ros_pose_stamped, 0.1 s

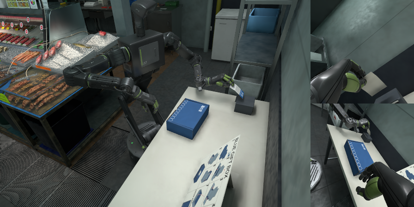R 387 -237 173, 0 0 -100, 50 87 0, 20, tips 15 29 125, 21 64 126, 4 65 125, -13 65 122, -27 67 109. L 557 321 169, 85 39 -35, -32 -14 -94, 0, tips 15 -42 123, 23 -53 125, 6 -52 125, -10 -42 56, -22 -42 51. Base. Camera 1116 -714 870, -65 46 -60, 62 78 -7
right_pose: {position: {x: 0.3870, y: -0.2374, z: 0.1733}, orientation: {x: -0.258, y: -0.966, z: 0.000, w: 0.000}}
right_gripper: {position: 0.0201}
right_thumb: {thumb_x: 0.0151, thumb_y: 0.0290, thumb_z: 0.1246}
right_index: {index_x: 0.0205, index_y: 0.0637, index_z: 0.1257}
right_middle: {middle_x: 0.0037, middle_y: 0.0646, middle_z: 0.1255}
right_ring: {ring_x: -0.0127, ring_y: 0.0647, ring_z: 0.1219}
right_little: {little_x: -0.0274, little_y: 0.0671, little_z: 0.1094}
left_pose: {position: {x: 0.5571, y: 0.3215, z: 0.1690}, orientation: {x: -0.689, y: 0.446, z: -0.308, w: 0.481}}
left_gripper: {position: 0.0000}
left_thumb: {thumb_x: 0.0151, thumb_y: -0.0422, thumb_z: 0.1234}
left_index: {index_x: 0.0232, index_y: -0.0526, index_z: 0.1251}
left_middle: {middle_x: 0.0061, middle_y: -0.0521, middle_z: 0.1251}
left_ring: {ring_x: -0.0100, ring_y: -0.0424, ring_z: 0.0559}
left_little: {little_x: -0.0217, little_y: -0.0417, little_z: 0.0507}
base: {forward: 0.0000, left: 0.0000, turn_left: 0.000}

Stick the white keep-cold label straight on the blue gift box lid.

right_pose: {position: {x: 0.3872, y: -0.2373, z: 0.1731}, orientation: {x: -0.258, y: -0.966, z: 0.000, w: 0.001}}
right_gripper: {position: 0.0200}
right_index: {index_x: 0.0205, index_y: 0.0639, index_z: 0.1257}
right_ring: {ring_x: -0.0127, ring_y: 0.0646, ring_z: 0.1219}
right_little: {little_x: -0.0274, little_y: 0.0670, little_z: 0.1094}
left_pose: {position: {x: 0.5572, y: 0.3214, z: 0.1700}, orientation: {x: -0.688, y: 0.446, z: -0.308, w: 0.483}}
left_thumb: {thumb_x: 0.0174, thumb_y: -0.0592, thumb_z: 0.1158}
left_index: {index_x: 0.0213, index_y: -0.0429, index_z: 0.1213}
left_middle: {middle_x: 0.0053, middle_y: -0.0421, middle_z: 0.1202}
left_ring: {ring_x: -0.0105, ring_y: -0.0419, ring_z: 0.0559}
left_little: {little_x: -0.0213, little_y: -0.0417, little_z: 0.0506}
base: {forward: 0.0001, left: -0.0002, turn_left: 0.000}
